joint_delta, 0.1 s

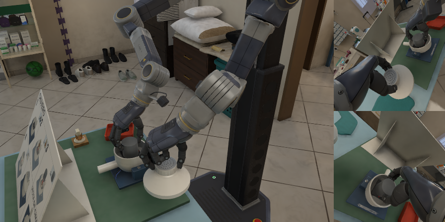R joints -2 63 -103 70 28 -67 94, 502 79 120, 0 0 -100, 100 0 0, 45, tips 15 17 124, 23 78 125, 6 77 125, -10 40 64, -22 40 57. L joints -2 28 41 91 17 -100 -68, 489 310 205, 0 0 -100, -82 57 0, 48, tips 15 -13 124, 23 -76 126, 6 -77 126, -10 -43 56, -22 -41 51. Torso joints 739. Base. Camera 717 772 666, -39 -76 -52, -88 47 -3

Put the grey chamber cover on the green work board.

R500499500499499501501485t502521496i499489499m499489498r500500497l501501498 L500500500500500500500485t501474495i499512498m500514497r500501500l500500500 B500500500
